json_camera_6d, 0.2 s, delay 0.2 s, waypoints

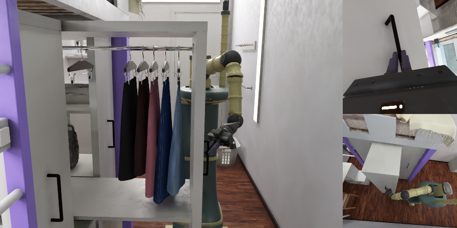R 165 170 1323, -63 61 -48, 68 14 -72, 11. Camera 1381, 1 -98 -20
{"arm": {"position": [0.165, 0.170, 1.323], "rotation": [0.373, 0.778, 0.506, 0.679, 0.143, -0.720], "gripper": 0.011}}

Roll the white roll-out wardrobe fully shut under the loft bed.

{"arm": {"position": [0.014, 0.169, 1.328], "rotation": [0.380, 0.781, 0.496, 0.660, 0.146, -0.736], "gripper": 0.000}}
